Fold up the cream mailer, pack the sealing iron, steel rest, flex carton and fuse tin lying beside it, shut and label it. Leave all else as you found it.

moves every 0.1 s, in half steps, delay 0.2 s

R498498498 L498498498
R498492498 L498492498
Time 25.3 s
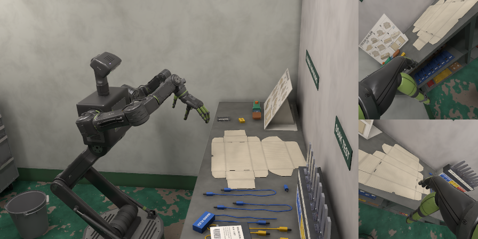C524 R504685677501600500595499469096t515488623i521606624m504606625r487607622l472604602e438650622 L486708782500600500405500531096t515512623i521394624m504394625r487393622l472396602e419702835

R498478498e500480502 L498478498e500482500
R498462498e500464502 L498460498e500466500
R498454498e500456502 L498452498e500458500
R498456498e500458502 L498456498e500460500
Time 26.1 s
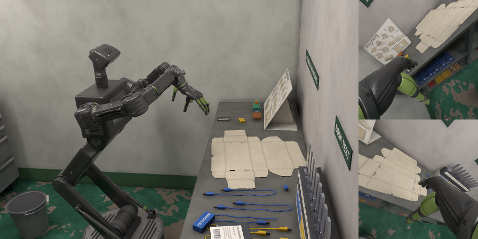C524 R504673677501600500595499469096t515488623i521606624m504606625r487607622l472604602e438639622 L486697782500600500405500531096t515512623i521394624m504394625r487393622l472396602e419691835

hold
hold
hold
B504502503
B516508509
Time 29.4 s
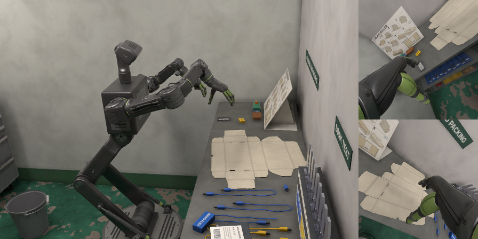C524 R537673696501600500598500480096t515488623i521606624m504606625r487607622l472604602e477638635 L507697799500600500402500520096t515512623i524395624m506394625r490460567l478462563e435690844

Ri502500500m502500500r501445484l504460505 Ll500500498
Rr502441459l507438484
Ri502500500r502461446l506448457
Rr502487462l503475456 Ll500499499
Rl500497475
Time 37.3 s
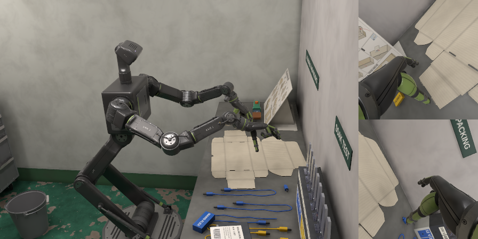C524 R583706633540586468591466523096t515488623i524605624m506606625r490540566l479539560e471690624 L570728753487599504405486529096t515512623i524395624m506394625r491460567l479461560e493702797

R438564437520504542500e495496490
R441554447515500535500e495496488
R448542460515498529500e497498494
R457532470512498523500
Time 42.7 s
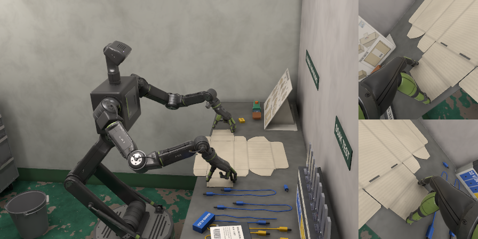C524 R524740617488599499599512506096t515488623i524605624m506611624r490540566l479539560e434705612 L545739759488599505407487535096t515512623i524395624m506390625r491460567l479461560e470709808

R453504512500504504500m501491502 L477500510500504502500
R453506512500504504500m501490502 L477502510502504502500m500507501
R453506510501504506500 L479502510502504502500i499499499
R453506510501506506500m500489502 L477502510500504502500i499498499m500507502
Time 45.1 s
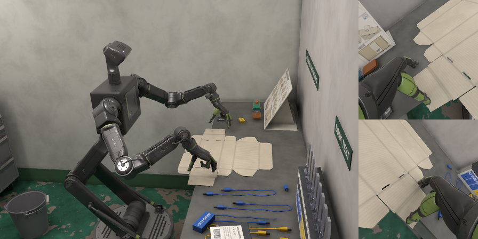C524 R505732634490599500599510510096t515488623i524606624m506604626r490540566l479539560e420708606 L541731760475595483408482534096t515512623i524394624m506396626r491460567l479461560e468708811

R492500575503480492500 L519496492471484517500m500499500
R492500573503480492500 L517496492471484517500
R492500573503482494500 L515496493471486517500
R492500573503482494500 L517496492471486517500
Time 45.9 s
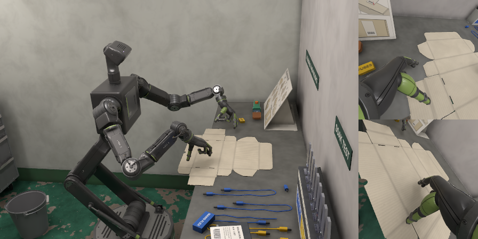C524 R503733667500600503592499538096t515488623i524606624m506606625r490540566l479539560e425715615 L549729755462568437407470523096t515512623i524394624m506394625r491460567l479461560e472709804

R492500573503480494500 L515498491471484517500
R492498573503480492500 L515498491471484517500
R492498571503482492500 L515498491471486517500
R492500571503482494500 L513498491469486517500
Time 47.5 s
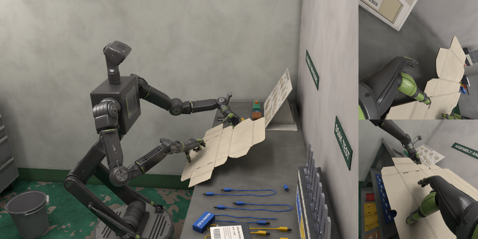C524 R501745696539587531569450553096t515488623i524606624m506606625r490540566l479539560e408729624 L559730746471517406412456519096t515512623i524394624m506394625r491460567l479461560e474712792

hold
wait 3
R500500498
hold
Rt500501500
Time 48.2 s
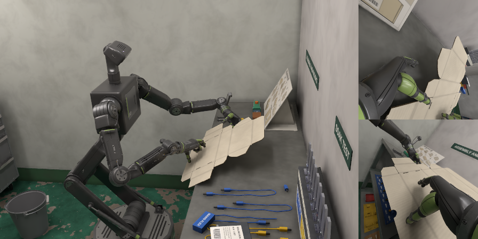C524 R501745695539587531568450553096t515487623i524606624m506606625r490540566l479539560e407729623 L559730746471518406412456519096t515512623i524394624m506394625r491460567l479461560e474712792

hold
Rt499501500 L498496496
L492490475
R498498500 L481484445
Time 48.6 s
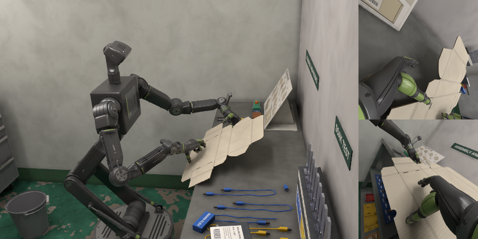C524 R501745695539587531568450553096t516488623i524606624m506606625r490540566l479539560e407729623 L559730746471518406412456519096t515512623i524394624m506394625r491460567l479461560e474712792

L478484430
L479490423
L482494425498500500500
R498498500 L482498427
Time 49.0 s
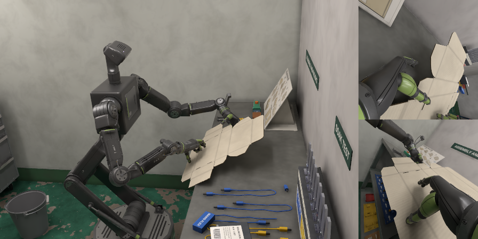C524 R501745695539587531568450553096t515488623i524606624m506606625r490540566l479539560e407729623 L556728736471518406412456518096t515512623i524394624m506394625r491460567l479461560e472716789

R494486504493500509500t499501500 L488498451
R493472511482500520500 L496500482
R499462512476498526500 L500502500
R507462507474498528500t500499500 L500502502r499500500
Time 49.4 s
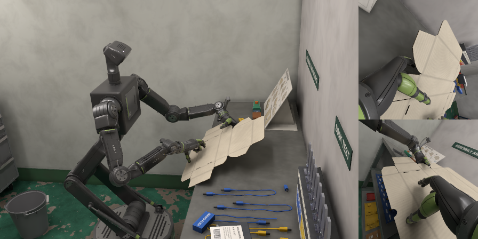C524 R501745695537588529570453554096t515488623i524606624m506606625r490540566l479539560e409729624 L553728722471517406412456519096t515512623i524394624m506394625r491460566l479461560e469720783

R536466495472496522500 L500500502
R567474480469492517500 L500500500
R576488477469490515500 L500502500
R571504480469492515500
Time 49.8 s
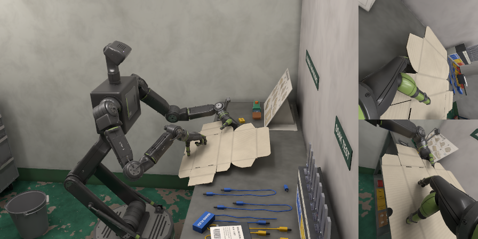C524 R504738696519598512576478561096t515488623i524606624m506606625r490540566l479539560e427724627 L553729722471517406412456519096t515512623i524394624m506394625r490460566l479461560e470720783

R545528488469496519500m500501500 L498500500
R520552496472502522500 L498500500r501500499
R506552497481504518500 Li500501500
Rm498504501 L502492498
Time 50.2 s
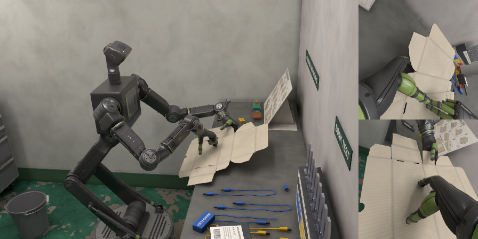C524 R518738691506599490573502568096t515488623i524606624m508604625r490540566l479539560e445713633 L553730722471517406412456519096t515512623i524393624m506394625r490460567l479460560e470720783

Rm497507502 Li501502501
R495534492493502509500m497508502
Rm497509502
L502496498502500496500i502503501
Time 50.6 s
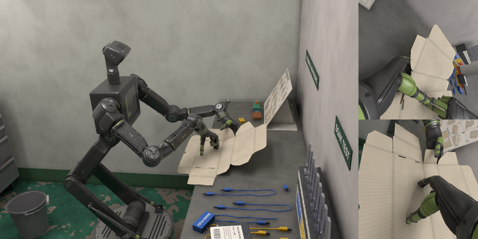C524 R519741692502599485573509567096t515487623i524605624m508602624r490540566l479539560e448712636 L553730722471516406412456519096t515512623i523394624m506394625r490460566l479460560e470720782

Ri500502499m496511501 L498492498505504488500
R497536490m496512501 L494484497506506479500r499500501
Rm496513501 L486470499504504482500
R497538490m496514501 L476462502501502488500i503501501
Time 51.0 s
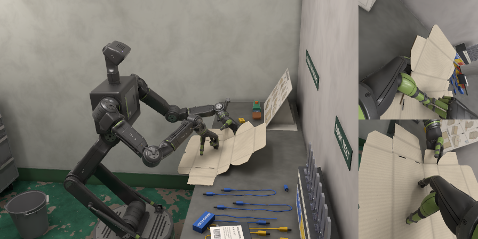C524 R519740692503599485573508568096t515487623i524605625m507601624r490540566l479539560e448712636 L553730722471519406411458519096t515512623i522394624m506394625r491460566l479460560e470720783

R499538490m495516501 L470462503499502490500
R499540490 L464466503499502490500
Ri500499500 L460472505497502488500i503502500
R501544488m495518498 L456482506497502486500
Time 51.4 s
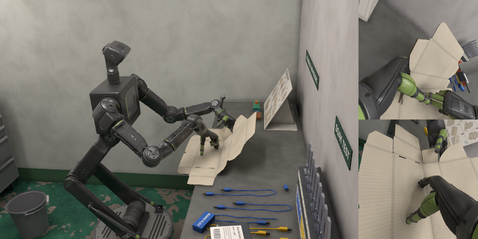C524 R519740692503599485573508568096t515487623i524607624m507601625r490540566l479539560e448712636 L548723723472523407408467520096t515512623i523394624m506394625r490460566l478460560e466723786

Rm494519498 L454492506497502486500i503500500r501500500
Rm494520497 L452498506497500484500
R503546488m493521497 L452506506497500484500i502498499
Ri500500501m493522497 L456512506497502488500i501498499
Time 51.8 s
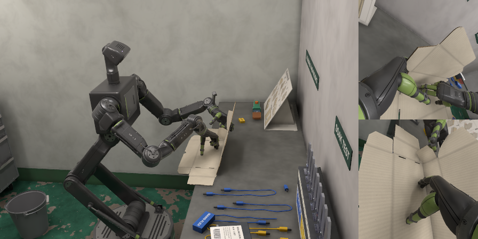C524 R519740692504599486573507568096t515487623i524606624m507600626r490540566l479539560e448712636 L539718725474523406405476521096t515512623i524397625m506394625r490460566l478460560e458728790

L474510502499502492500
Ll500501500
Rm497510499 L498506496i500499500
Rm498505499 Li499499500
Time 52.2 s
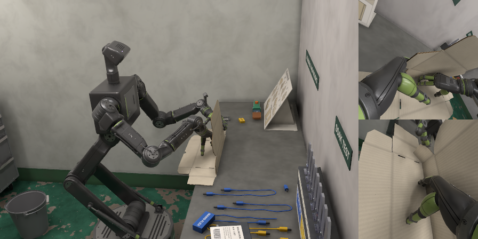C524 R520741691504599486573507568096t515487623i524606624m504612624r490540566l479539560e447712635 L530719727477524406403486521096t515512623i525395624m506394625r491460566l479460560e448733792

Rm499498500 Ll501500499
Rm500495501 L502508502502502504500
Rm501492502 L514514521513504513500
Rm501490502 L524522542524506520500i499502501
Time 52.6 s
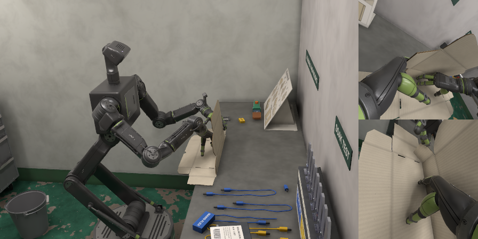C524 R520741691504599486573506568096t515487623i524607624m501621623r490540566l479539560e447712635 L530719727476524406403487521096t515512623i525393624m506393625r491460566l479461560e448733792

Rm502488502 L529524554528506524500m499502500
Rm503486502 L525524552528506524500
Ri499499500m503486502 L513516539525506516500m499503500
Ri499499500m503487503 L496508518523506510500m500501500
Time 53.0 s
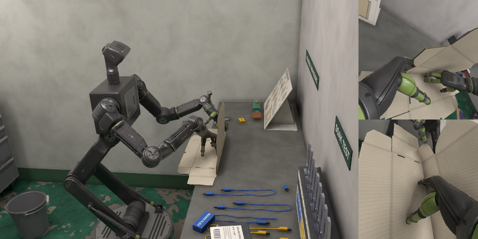C524 R520741691504599487573506568096t515487623i524606624m501616623r490540566l479539560e447712635 L533722734469533411406472522096t515512623i524393624m507392625r491460566l479461559e455727798

Rm503488503 L479496488518506500500i499502501
Rm504488503 L471492462515506493500l500500501
Ri498500500 L473498446517508490500m500499500
R493542493m504488503 L485506439519508490500
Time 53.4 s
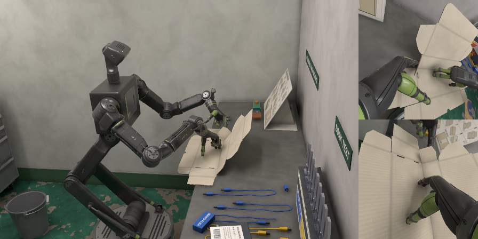C524 R520741691504599487573506568096t515487623i524605624m503609624r490540566l479539560e447712636 L532724739463545419410462520096t515512623i524393624m506394625r491460566l479461559e459722802

Rm505487503 L499514438521510492500i500503501
Ri497501499m505487503 L509524441522510494500
Ri497500499 L518534450524508496500
Ri497499500m505486503 L517528466522508494500
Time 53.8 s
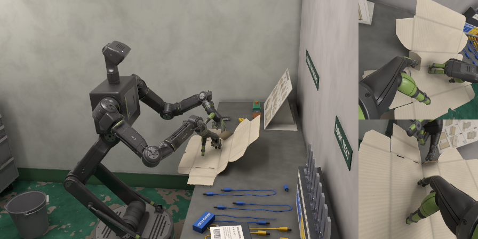C524 R521741691504599487574506567096t515487623i525604625m504609624r490540566l479539560e448712636 L528726727462559429408466520096t515512623i523395624m506394625r491460566l479461560e462722799

Ri498496501 L494482497509504493500i501499500
Ri499493502m504487504 L472436522497500492500i501498499
Ri499493502 L474418542485496489500
Ri499491503 L486422545479496490500
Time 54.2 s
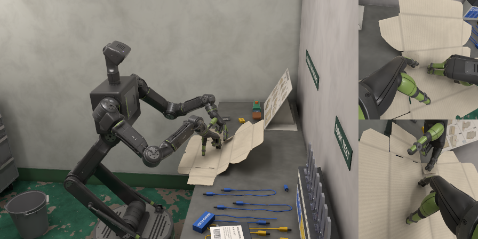C524 R522741691505599486574506567096t515487623i523605624m507607624r490540566l479539560e448712636 L529729721462570440408467521096t515512623i523396625m506394625r491460566l479461560e467719794

Ri499490503m503487504 L496456526486498495500i500497499
Rm503487504 L501486506
Ri499490502
Ri500491502m503488504
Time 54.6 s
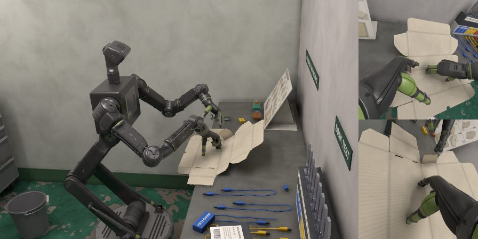C524 R522741692505599486574506567096t515487623i522603625m507606625r490540566l479539560e448712636 L526714729468565431405476521096t515512623i524398625m506394625r491460566l479461560e464719802

Ri500491502
hold
Ri501492502 L504502498
L506502496
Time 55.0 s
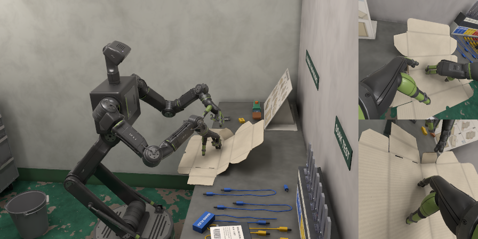C524 R522741692505599486574505567096t515487623i522600626m507606626r490540566l479539560e448712636 L526714729468565431405476521096t515512623i524396625m506394625r491460566l479461560e463719802

hold
Rm502489503
Ri501493501
Ri501494501
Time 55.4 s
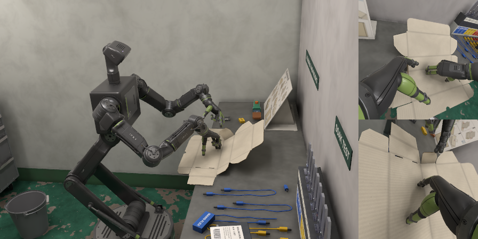C524 R522741692505599486574505567096t515487623i522599626m507606626r490540566l479539560e448712636 L526714729468565431405476521096t515512623i524396625m506394625r491460566l479461560e464719801

hold
R485538489 L500502504502502496500t500491501i500510500m500510500
R485522489i502494501m501489502 L497502516503510484500t500488501i500512500m500512500
R485506489m501489502 L496504526504518474500t500487501i500512500m500512500
R485492489i501495501 L495504531505520469500t500488500i500511500m500512500
R485486485493496509500i500496501 L493502531505520469500t500487500i500513500m500512500
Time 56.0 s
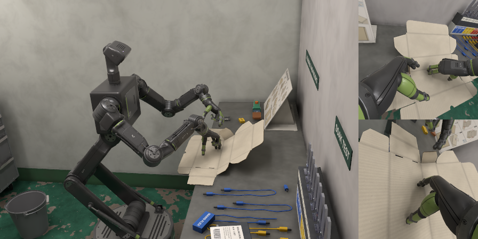C524 R521740691503599485574508567096t515487623i524598626m508607626r490540566l479539560e448712636 L526715731470568434405483526082t515503624i524407625m506404625r491460566l479461560e463719803

R482486475496492504500i500506499m500497500 L491500531503520470500t500487500i500512500m500512500
R479492468498490504500i500511497m499507498 L490502529503520470500t500495500i500505500m500510500
R479496464498488502500i500511497m498510498 L492502529505520469500t500496500i500503500m500505500
R479498466498488502500 L493504531506520471500t500497500i500502500m500503500
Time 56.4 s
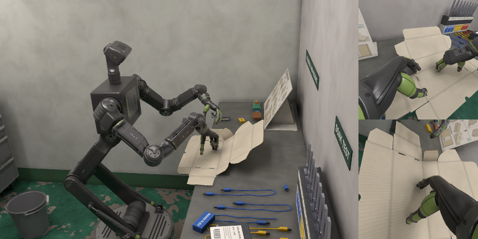C524 R518738687499598482571514569094t515487623i524597627m508596627r490540566l479539560e449710634 L525716739477577440409504541053t515488624i524420625m506418625r491460566l479461560e458719809

R479498466498490502500m499504499 L493504531504520472500
R481498464498490500500 L493504531503520470500t500495500i500503500m500504500r499500499l500500499
R481498464498488500500 L493504531505520469500t500499500i500501500m500501500r499500500
R479498466500488502500 L493504531505520469500
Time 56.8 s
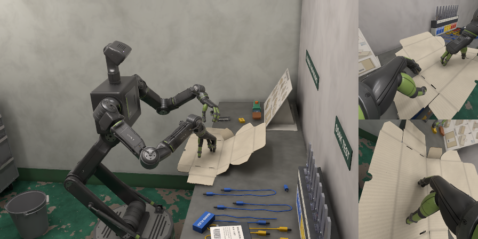C524 R514737679499598480565516575096t515487623i524605624m506606625r490540566l479539560e445709628 L525717746487583446419522554047t515485624i524423625m506422625r491460566l479461560e453719814

R479498466500490502500 L493506531505520469500i500499500
R481498465498490500500 L491510531503518470500
R481498465498488500500 L487518535499516470500
R481498464500488502500 L485530537493512468500
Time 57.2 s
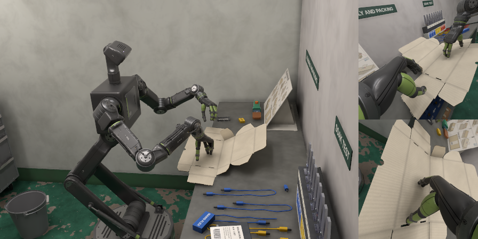C524 R510737671501598479558517580096t515488623i524605624m506606625r490540566l479539560e441708621 L524719753499587451435537567045t515484624i524423625m506423625r490460566l479461559e448719818

R481498464500490502500 L483540538489506467500
R481502467498490500500 L481546538487502465500
R486516477498492500500 L481546538487502467500
R491528487 L483552532487504469500
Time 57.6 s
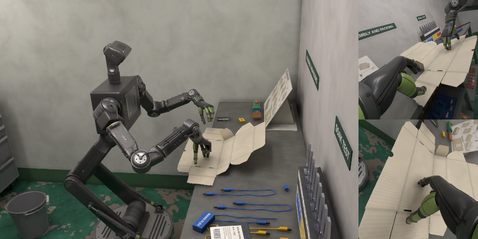C524 R506737664502598478550518584096t515488623i524605624m506606625r490540566l479539560e436707616 L521727761516582445452555568046t515484624i524423625m506423625r490460566l479461559e437724819

R496534494 L486568519490504477500
R496542494 L498568498495502484500
R496542494 L525538468
R497540494i500501500 L542498454
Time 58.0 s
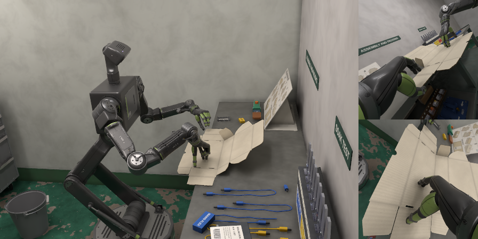C524 R505739662505598480548515586096t515488623i524605624m506605624r490540566l479539560e433708614 L518739767531571437466570563046t515484624i524423625m506423625r490460566l479461559e425732812

Rm501501502 L529460469
L515434485
L513426483t499498500
Ri499502499m500502502 L512428473
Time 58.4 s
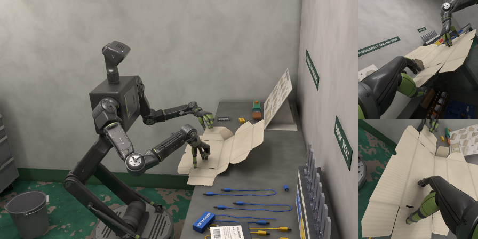C524 R505740662507598483548512587096t515488623i524605625m506605624r490540566l479539560e431709613 L524736760532571437467570563047t516486624i524423625m506423625r490460566l479461559e430733808

Rm501503503 L507430465t497497500
L498434458t498497500
Ri499503499 L492440449t498497500
Ri500502499m500504502 L491448441t499496500
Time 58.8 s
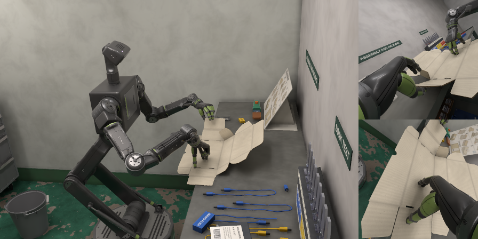C524 R505740662507598483548512587096t515488623i524605624m506605624r490540566l479539560e431709613 L524720754532571438467570563047t515485625i524423625m506423625r490460566l479461559e435730810

Ri501500500m500505502 L488456435
Rm500506502 L488466431
Ri500499501 L488478427t501497499
Rm499506502 L488490451
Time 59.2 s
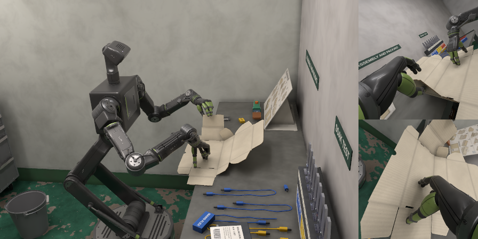C524 R505740662507598483548512587096t515488623i524607624m507604625r490540566l479539560e431709613 L521710741532571438467570563046t513484625i524423625m506423625r490460566l479461559e439729810

Rm499507502 L485504517
L484520574t502499500e451500532
Rm499507502 L479536588
L476550574t502501500
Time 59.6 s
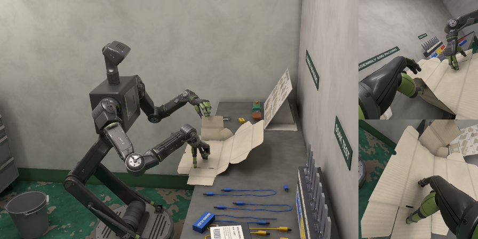C524 R505740662508598483548511587096t515488623i524606624m507605625r490540566l479539560e431709613 L518708736533571438467570563043t514481624i524423625m506423625r490460566l479461559e439730808

Rm499508501 L473568557t501502500
L471584539t500502500
L474592522
Rm499509500 L479594512500500500500
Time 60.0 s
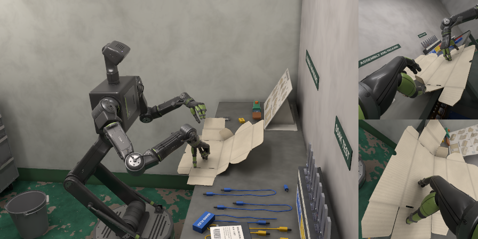C524 R505740662508598483548512587096t515488623i524606624m506605626r490540566l479539560e431709613 L512718752533571437467571563044t516482624i524423625m506423625r490460566l479461559e425731813

L484596499
L488582479
L493542446
Rm499509500 L497508436
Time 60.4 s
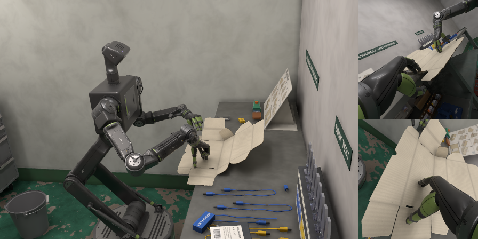C524 R505740662508598483548512587096t515488623i524606624m506605626r490540566l479539560e431709613 L506739755533570437468571562045t515483624i524423625m506423625r490460566l479461559e413735808

L501496462
Rm499509500 L503498490
Rm499509500 L504500500
hold
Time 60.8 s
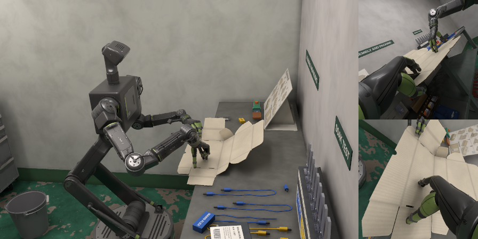C524 R505740662508598483548511587096t515488623i524606624m507606625r490540566l479539560e431709613 L504744745533571437468571563045t515483624i524423625m506423625r490460566l479461559e411737802

hold
hold
Rm499510500 L506502501
L506504501
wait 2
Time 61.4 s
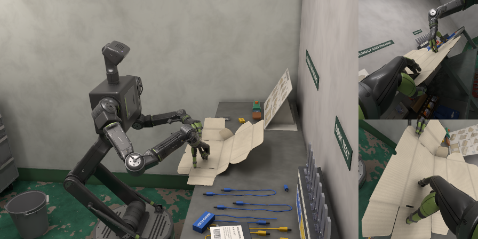C524 R505740662508598483548512587096t515488623i524606624m507606625r490540566l479539560e431709613 L505744745533571437468571563045t515483624i524423625m506423625r490460566l479461559e411737803

hold
Rm498510500 L506474497
L505448494
L505440488
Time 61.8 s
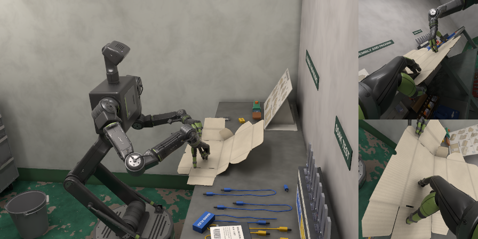C524 R505740662508598483548512587096t515488623i524606624m507606625r490540566l479539560e431709613 L505744745533571437468571563045t515483624i524423625m506423625r490460566l479461559e412737802

L506444481
L509452469
L508462455t499498500
L505478445
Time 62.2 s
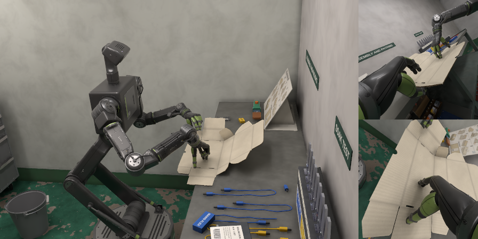C524 R505740662508598483548512587096t515488623i523606624m506606625r490540566l479539560e431709613 L505731742533571437468571563047t516486624i524423625m506423625r490460566l479461559e415736805

L503494442
Rm499511500 L497512444t500497501e499514464
L494530450t500496501e487514463
L496544458e481512469
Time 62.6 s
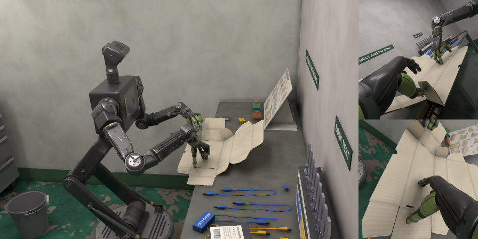C524 R505740662508598483548512587096t515488623i523606624m506606625r490540566l479539560e431709613 L505727732533571437468571563047t515485624i524423625m506423625r490460566l479461559e420737802

L495546470e480508478
L479518492
L459486512t501501499
L445480517t501502499
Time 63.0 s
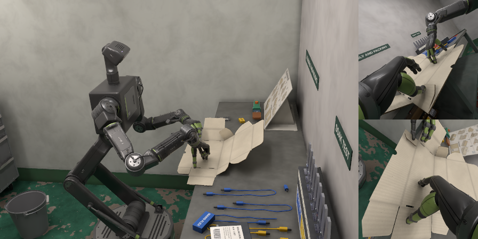C524 R505740662508598483548511587096t515488623i523606624m506606625r490540566l479539560e431709613 L503734723533571437468571563043t514481625i524423625m506423625r490460566l479461559e417740795

Rm498511499 L445486513t501503499
L466494507
hold
hold
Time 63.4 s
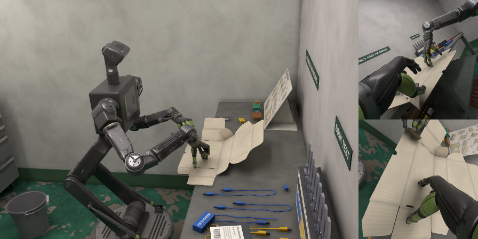C524 R504740661508598483548512587096t515488623i523606624m506607625r490540566l479539560e431709613 L491731725533571437468571563044t515483624i524423625m506423625r490460566l479461559e406738799

Rm498510500
hold
hold
hold
